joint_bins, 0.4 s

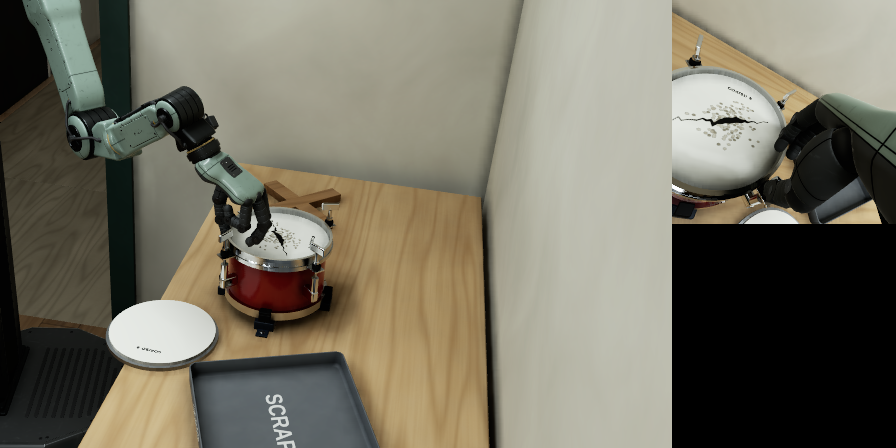R joints 50 24 100 13 -89 -18, 519 -429 999, 0 0 -100, 88 -47 0, 40, tips 20 26 149, 31 85 150, 8 86 150, -14 49 79. Torso joints 709. Base. Camera 498 -1891 1848, 12 86 -49, 99 -9 9

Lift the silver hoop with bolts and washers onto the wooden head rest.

132 132 135 130 116 128 80 128 128 128 128 128 128 128 128 128 128 128 128 128 128 128 128
